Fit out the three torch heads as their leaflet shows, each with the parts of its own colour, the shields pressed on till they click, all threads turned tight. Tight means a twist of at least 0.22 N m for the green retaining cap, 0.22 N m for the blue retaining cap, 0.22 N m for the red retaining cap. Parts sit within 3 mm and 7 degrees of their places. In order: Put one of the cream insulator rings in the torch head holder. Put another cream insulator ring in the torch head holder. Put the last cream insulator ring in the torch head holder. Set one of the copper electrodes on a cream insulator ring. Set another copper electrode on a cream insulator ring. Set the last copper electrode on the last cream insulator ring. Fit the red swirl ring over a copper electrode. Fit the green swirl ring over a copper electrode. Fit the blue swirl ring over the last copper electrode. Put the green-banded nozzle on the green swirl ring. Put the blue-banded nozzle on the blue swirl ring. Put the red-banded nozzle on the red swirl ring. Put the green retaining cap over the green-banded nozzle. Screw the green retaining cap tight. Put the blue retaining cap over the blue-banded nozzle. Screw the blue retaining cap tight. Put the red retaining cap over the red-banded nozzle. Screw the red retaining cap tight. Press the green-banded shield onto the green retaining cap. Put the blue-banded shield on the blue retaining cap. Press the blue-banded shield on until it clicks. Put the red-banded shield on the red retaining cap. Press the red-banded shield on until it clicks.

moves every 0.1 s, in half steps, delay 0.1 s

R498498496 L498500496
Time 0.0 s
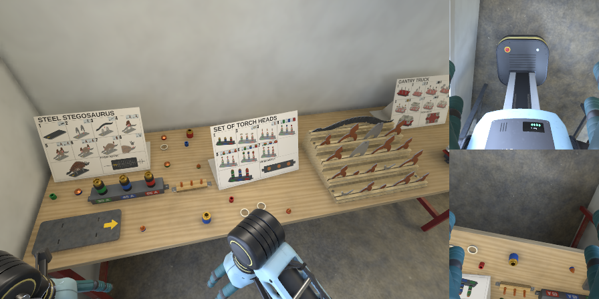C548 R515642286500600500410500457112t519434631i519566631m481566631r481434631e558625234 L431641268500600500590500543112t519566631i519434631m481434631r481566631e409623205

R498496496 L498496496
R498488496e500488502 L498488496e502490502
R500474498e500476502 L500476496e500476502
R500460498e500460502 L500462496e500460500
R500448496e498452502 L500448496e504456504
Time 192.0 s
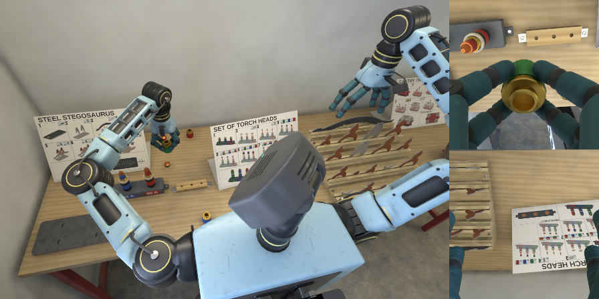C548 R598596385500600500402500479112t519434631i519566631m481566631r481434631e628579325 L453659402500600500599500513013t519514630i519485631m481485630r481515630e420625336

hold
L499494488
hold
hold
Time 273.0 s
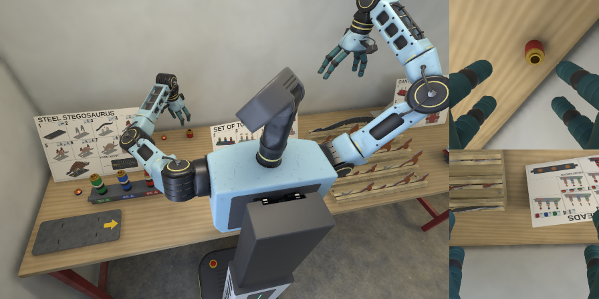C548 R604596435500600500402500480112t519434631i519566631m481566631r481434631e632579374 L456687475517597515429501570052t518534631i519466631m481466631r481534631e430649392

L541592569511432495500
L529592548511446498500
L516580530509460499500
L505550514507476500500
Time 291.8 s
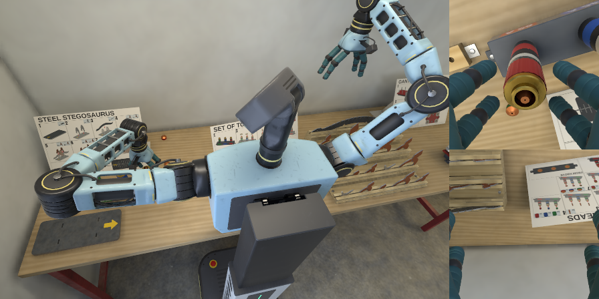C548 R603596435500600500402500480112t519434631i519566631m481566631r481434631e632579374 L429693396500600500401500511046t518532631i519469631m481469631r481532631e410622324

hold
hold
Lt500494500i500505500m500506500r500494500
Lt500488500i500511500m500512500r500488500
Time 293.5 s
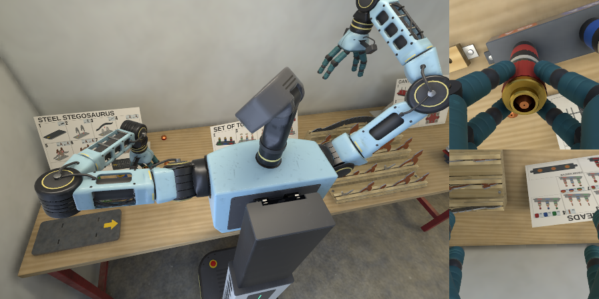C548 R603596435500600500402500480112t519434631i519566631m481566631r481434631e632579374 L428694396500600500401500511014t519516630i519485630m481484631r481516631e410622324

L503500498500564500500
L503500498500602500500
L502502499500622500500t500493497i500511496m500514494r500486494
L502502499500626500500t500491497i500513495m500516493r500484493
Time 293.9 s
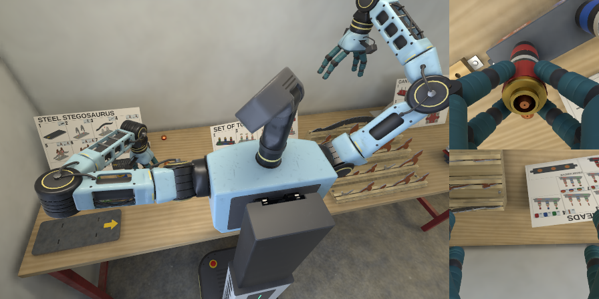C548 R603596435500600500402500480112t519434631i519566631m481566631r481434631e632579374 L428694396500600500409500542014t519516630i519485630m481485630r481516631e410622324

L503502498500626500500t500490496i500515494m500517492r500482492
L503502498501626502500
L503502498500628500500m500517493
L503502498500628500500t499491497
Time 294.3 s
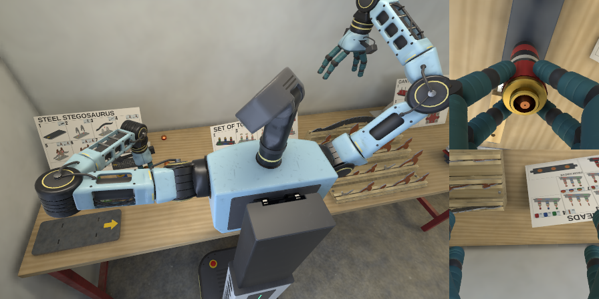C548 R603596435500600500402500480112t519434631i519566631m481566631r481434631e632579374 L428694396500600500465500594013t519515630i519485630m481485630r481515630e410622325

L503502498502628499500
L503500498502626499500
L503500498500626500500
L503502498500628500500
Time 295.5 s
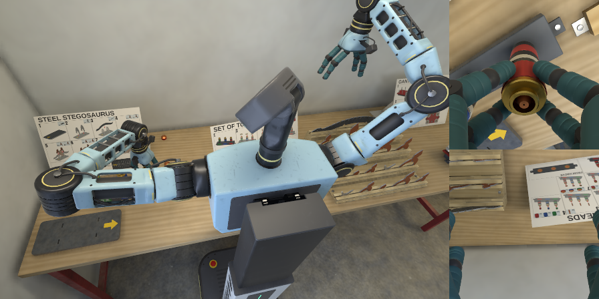C548 R603596435500600500402500480112t519434631i519566631m481566631r481434631e632579374 L428694397500600500591500458013t519515630i519485630m481485630r481515630e410621325

L502502496500626500500
L502502496499626498500
L502500496500626500500
L502500496500604500500
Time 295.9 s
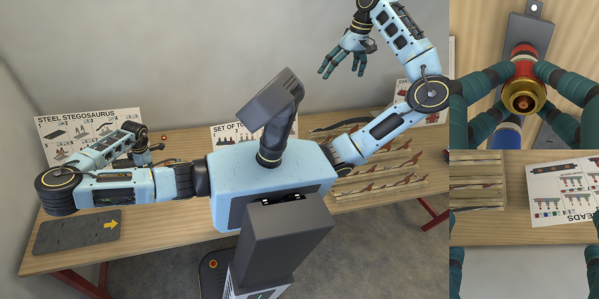C548 R603596435500600500402500480112t519434631i519566631m481566631r481434631e632579374 L428694397500600500534500406013t519514630i519485630m481485630r481515630e410620324

L502500496500562500500
hold
hold
hold
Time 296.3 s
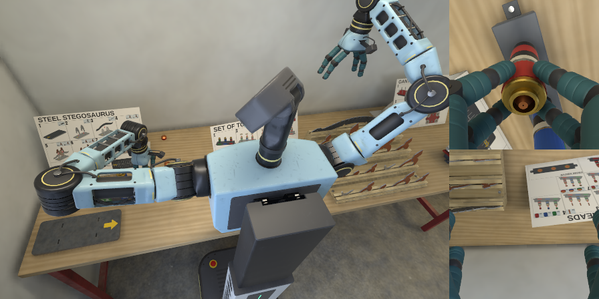C548 R603596435500600500402500480112t519434631i519566631m481566631r481434631e632579374 L428694397500600500488501401013t519515630i519485630m481485630r481515630e410620324

hold
Lt500496499i501508497m501509497r501491497
L502500496498498501500t500500499i500501500m500501500r500501500
L502500496498496501500t500502500i500498500m500498500r500502500
L503502498500488500500t500504500i500496500m500496500r500504500
L502502499500450500500t500504501i500496500m500496500r500504500
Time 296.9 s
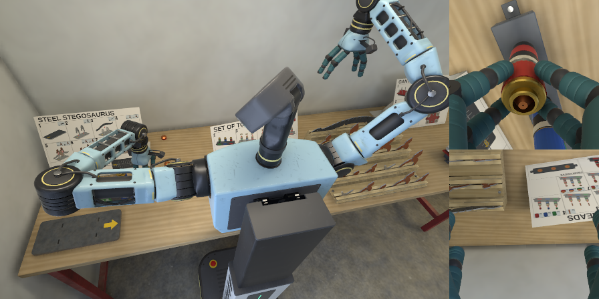C548 R603596435500600500402500480112t519434631i519566631m481566631r481434631e632579374 L428694396500600500488500401016t519516630i519484630m481483631r481517630e410620325

L501500497500408500500t500503500
L501498497500378500500m500498500r500502500
L501498497500368500500
L502500499500366500500t500502500i500499500m500499500r500501500
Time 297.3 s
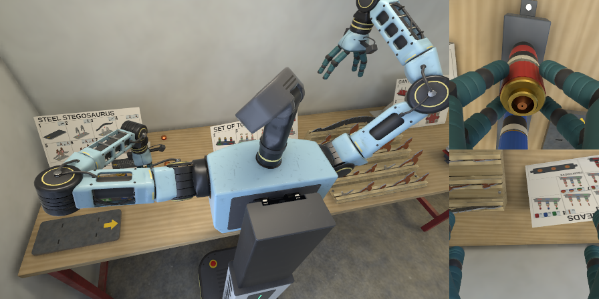C548 R603596435500600500402500480112t519434631i519566631m481566631r481434631e632579374 L428694396500600500543500410024t519520630i519480630m481479631r481521630e410620325

L502500499500366500500t500502501i500498500m500498500r500502500
L502500499500366500500t500502501
L501498497501368502500t500502501i500498501e501502497
L501498497501368502500m500499500
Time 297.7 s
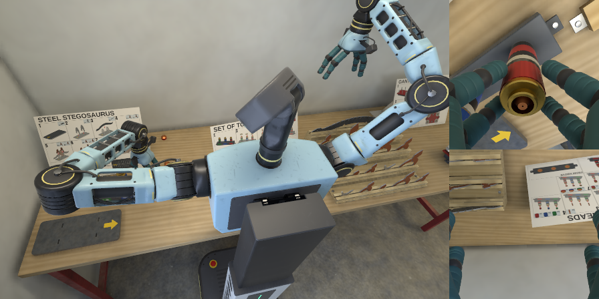C548 R603596435500600500402500480112t519434631i519566631m481566631r481434631e632579374 L429695396501600500596499471028t519522631i519478630m481477631r481522630e410620325

L501498497500366500500
L501500497500366500500i500499500r500501500
L502500499500366500500r500501501
L502498499500366500500
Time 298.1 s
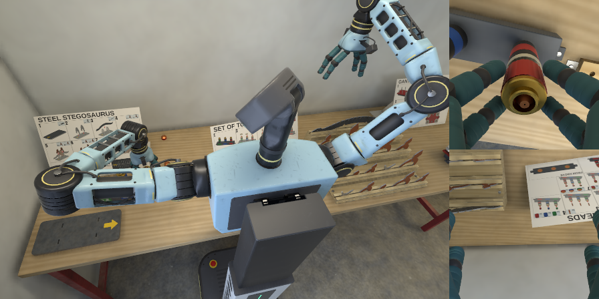C548 R603596435500600500402500480112t519434631i519566631m481566631r481434631e632579374 L428694396500600500591500542030t519523631i519477631m481477631r481523630e410620325

L502498499500366500500
L501498497500366500500
L501500497500366500500e499508503
L502500499500366500500
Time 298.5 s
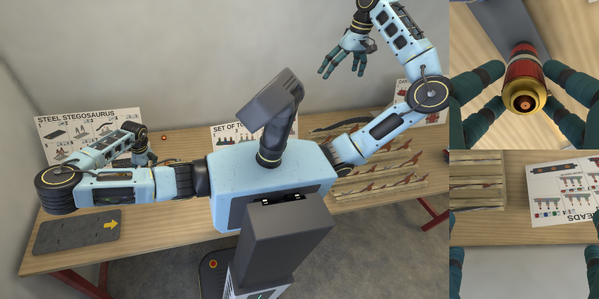C548 R603596435500600500402500480112t519434631i519566631m481566631r481434631e632579374 L428694396500600500530500595030t519523631i519476631m481477631r481524631e410619325

L502498499500366500500
L502498499498366501500
L502498499498366501500
L501500497500368500500
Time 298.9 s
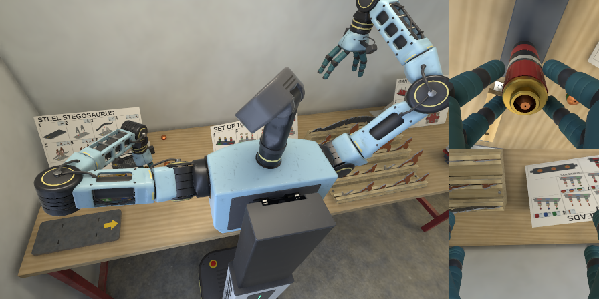C548 R603596435500600500402500480112t519434631i519566631m481566631r481434631e632579374 L428694397500600500441500581030t519523631i519476631m481477631r481524631e410620325

L501500497500368500500
L501498497500366500500
L502498499500366500500
L502498499500366500500
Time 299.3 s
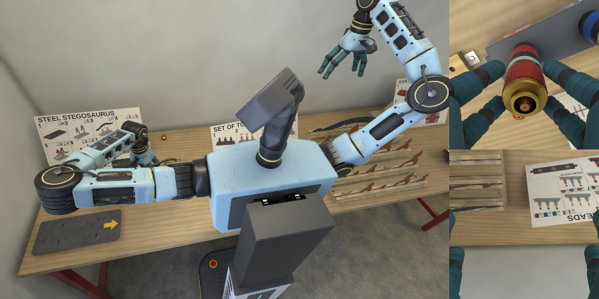C548 R603596435500600500402500480112t519434631i519566631m481566631r481434631e632579374 L428694396500600500401500511030t519523631i519476631m481477631r481524631e410620325

L502500499500366500500
L501500497500366500500
L501500497500374500500e499506498
L501498497500412500500
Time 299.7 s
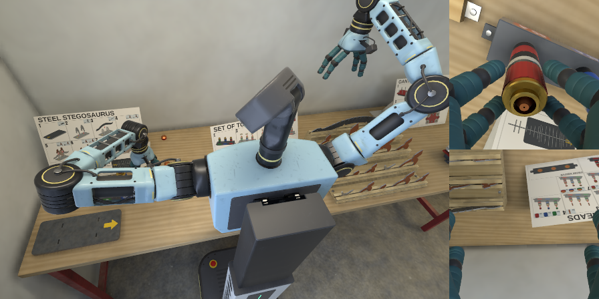C548 R603596435500600500402500480112t519434631i519566631m481566631r481434631e632579374 L428695397500600500418500442030t519523631i519476631m481477631r481524631e410619325

hold
hold
L502500499500498500500
hold
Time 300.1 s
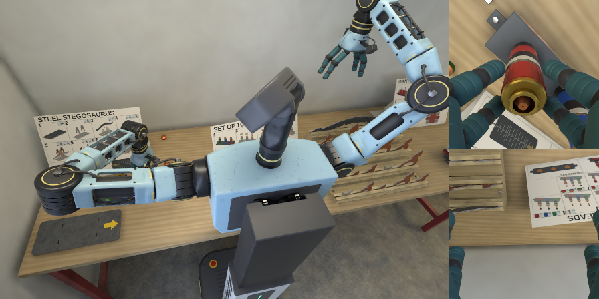C548 R603596435500600500402500480112t519434631i519566631m481566631r481434631e632579374 L428694397500600500446500416030t519523631i519476631m481477631r481524631e410620325

hold
Lt499495500i500506500m500505500r500494500
L502498496500502500500i500510500m500510500
L501498497500504500500t500495500i500505500m500507500r500494500
L501498497500512500500t500495500i500505500m500505500r500494500
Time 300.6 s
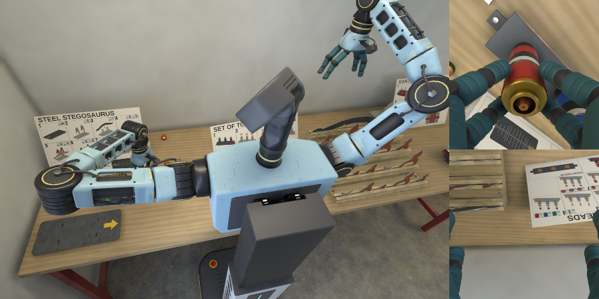C548 R603596435500600500402500480112t519434631i519566631m481566631r481434631e632579374 L429694396500600500446500416020t518519631i519482631m481482631r481519631e410620325

L501500497500548500500t500495500i500504500m500499500r500499500
L501500497500590500500t500497499i500507498m500507498r500492498
L502500499502620499500t500494497i500513495m500514495r500486494
L502500499502632499500t500492496i500516493m500518493r500483493
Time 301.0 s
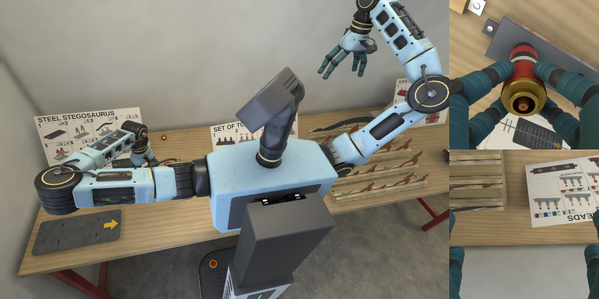C548 R603596435500600500402500480112t519434631i519566631m481566631r481434631e632579374 L428694396500600500420500440015t519516631i519484631m481483631r481517632e410620325

L502498499500634500500t500491496i500517492m500518492r500482492
L502498499501634502500t500490496i500518492m500518492r500481492
L502498499501634502500i500517492m500518492
L502498499500634500500
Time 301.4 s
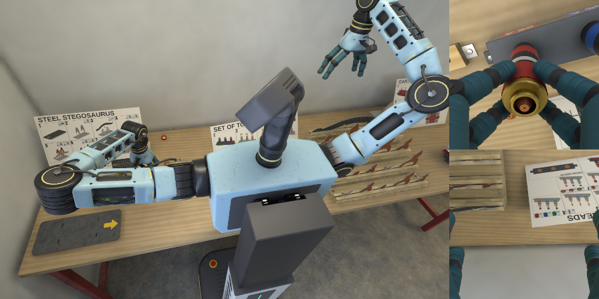C548 R603596435500600500402500480112t519434631i519566631m481566631r481434631e632579374 L428695396500600500402500518012t519515630i519486630m481485631r481516631e410620325

L502498499500634500500
L502496499500634500500
L503496498500636500500
L503496498500636500500
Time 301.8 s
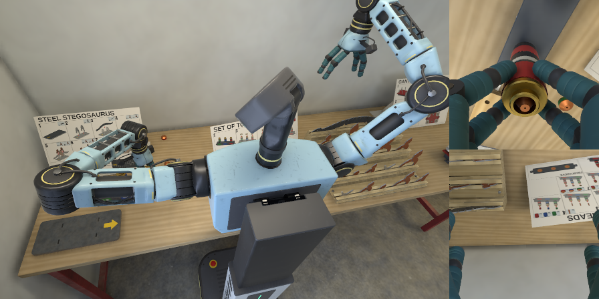C548 R603596435500600500402500480112t519434631i519566631m481566631r481434631e632579374 L428695396500600500447500585012t519514630i519486630m481485631r481516631e410620325

L503496498500634500500e499508498
L503496498502634499500
L503496498502634499500
L503496498500634500500
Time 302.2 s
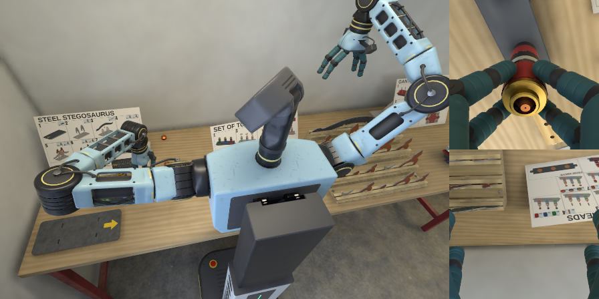C548 R603596435500600500402500480112t519434631i519566631m481566631r481434631e632579374 L428695396500600500528500596012t519515630i519486630m481485630r481516631e410620325

L503496498501634502500
L503496498500634500500
L503496498500634500500
L503496498500634500500
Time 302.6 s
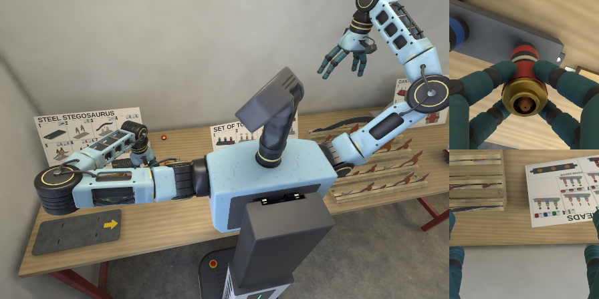C548 R603596435500600500402500480112t519434631i519566631m481566631r481434631e632579374 L428695397500600500590500544012t519514630i519486630m481485631r481516631e410620325

L505496497502634499500
L504496495502634499500
L502496496500634500500
L502496496500634500500
